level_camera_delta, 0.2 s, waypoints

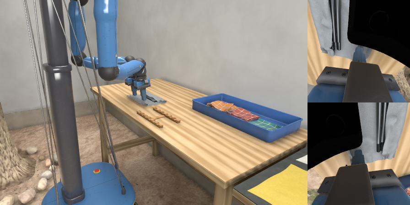R -57 443 1372, 12 99 8, 83 -14 54, 0. L -124 443 1476, 12 99 9, -83 15 -53, 0. Base. Camera 478, 0 32 95, 100 -1 0

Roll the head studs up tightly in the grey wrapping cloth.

R502506502500500500501 L503505501499500500500 B500500500
